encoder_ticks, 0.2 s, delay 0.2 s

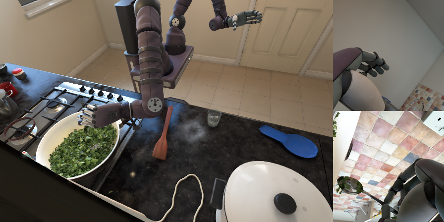R joints 33 18 -35 95 78 -86 -123, 38 -751 1140, -100 -2 -5, 0 -95 32, 0, tips 17 31 122, 17 47 123, 7 37 66, -9 36 57, -23 35 52. L joints 6 13 -9 141 135 82 -105, 509 67 1180, 46 -88 9, -79 -46 -41, 114, tips 15 24 137, 21 -109 141, 4 -109 141, -13 -110 136, -28 -111 118. Torso joints 526. Camera 508 -1010 1587, -30 60 -74, 92 38 -7
2424,2256,1652,3131,2934,1067,650,0,17,31,122,17,47,123,7,37,66,-9,36,57,-23,35,52,2112,2200,1949,3655,3587,2982,850,114,15,24,137,21,-109,141,4,-109,141,-13,-110,136,-28,-111,118,526

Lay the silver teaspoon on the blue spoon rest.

2418,2324,1638,3087,2902,1024,550,0,18,37,119,18,42,120,7,37,67,-9,36,58,-23,35,52,2112,2200,1949,3655,3587,2982,850,114,15,24,137,21,-109,141,4,-109,141,-13,-110,136,-28,-111,118,526
